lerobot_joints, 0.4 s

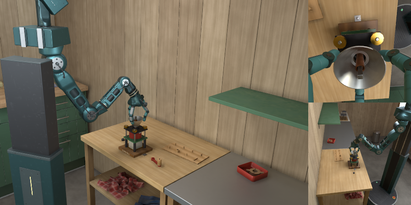R joints 40 23 109 -15 -95 -162, 401 -311 1054, 0 0 -100, -43 90 0, 75, tips 0 -47 152, 39 22 152, -40 23 152. Torso joints 802. Base. Camera -1236 -938 1766, 90 28 -33, 31 -95 2
{"j1.pos": 40.3, "j2.pos": 22.8, "j3.pos": 109.2, "j4.pos": -15.4, "j5.pos": -94.7, "j6.pos": -162.3, "grip.pos": 51, "thumb_x.pos": 0.0, "thumb_y.pos": -47.3, "thumb_z.pos": 152.1, "index_x.pos": 38.8, "index_y.pos": 22.4, "index_z.pos": 152.1, "middle_x.pos": -39.9, "middle_y.pos": 23.0, "middle_z.pos": 152.5, "t1.pos": 802.2, "forward.pos": 0.0, "left.pos": 0.0, "turn_left.pos": 0.0}

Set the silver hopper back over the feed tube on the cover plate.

{"j1.pos": 40.2, "j2.pos": 22.6, "j3.pos": 108.9, "j4.pos": -15.5, "j5.pos": -94.2, "j6.pos": -162.1, "grip.pos": 41, "thumb_x.pos": 0.0, "thumb_y.pos": -42.1, "thumb_z.pos": 151.4, "index_x.pos": 29.8, "index_y.pos": 19.4, "index_z.pos": 150.5, "middle_x.pos": -30.4, "middle_y.pos": 18.6, "middle_z.pos": 150.5, "t1.pos": 802.3, "forward.pos": -0.1, "left.pos": 0.0, "turn_left.pos": 0.0}
